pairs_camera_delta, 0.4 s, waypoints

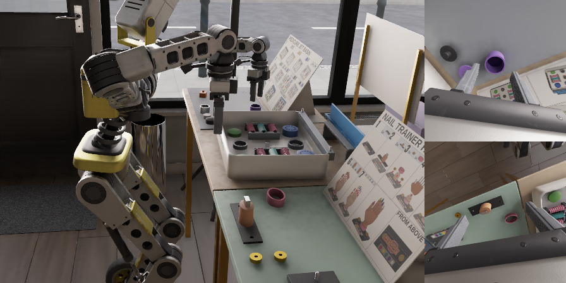R 14 -55 1264, -4 91 42, 0 -42 91, 110. L 179 -184 1995, -4 91 41, 49 -34 80, 60. Base. Camera 740, 4 -91 -42

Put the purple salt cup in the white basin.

R: position x=+0 y=+0 z=+0 | L: position x=-2 y=+44 z=+20 rotation rx=+0.1 ry=+0.0 rz=-0.1 | base forward=+0 left=+0 turn_left=+0.0
